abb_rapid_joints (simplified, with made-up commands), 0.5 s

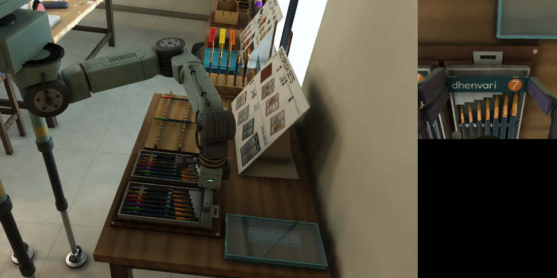R joints -36 98 88 107 -98 -89 -71, 682 -149 844, 0 0 -100, 0 -100 0, 106. Torso joints 618. Base. Camera 661 -756 1517, 1 79 -61, 99 6 10
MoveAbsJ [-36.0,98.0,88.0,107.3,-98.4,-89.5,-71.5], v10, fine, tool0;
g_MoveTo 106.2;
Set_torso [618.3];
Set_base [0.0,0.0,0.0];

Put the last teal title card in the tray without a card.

MoveAbsJ [-36.0,97.3,88.8,107.2,-97.5,-89.0,-71.4], v20, fine, tool0;
g_MoveTo 120.0;
